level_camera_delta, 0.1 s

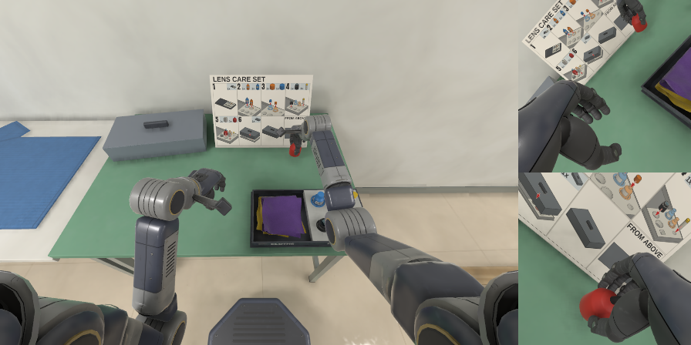R 147 587 597, 1 100 4, -10 -3 99, 38, tips 15 18 124, 21 70 126, 4 72 125, -13 65 122, -28 68 109. L -123 496 303, 2 100 9, -26 9 -96, 44, tips 15 -17 124, 21 -76 125, 4 -77 125, -12 -77 122, -28 -79 109. Base. Head 0 52. Camera 1499, 0 79 62, 100 0 0

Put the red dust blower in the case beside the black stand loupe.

R508475482499502500485t501509499i500495499m500497499r500500500l500500500 L500500500500500500501t500500500i500500500m500500500r500500500l500500500 B500500500 E500499
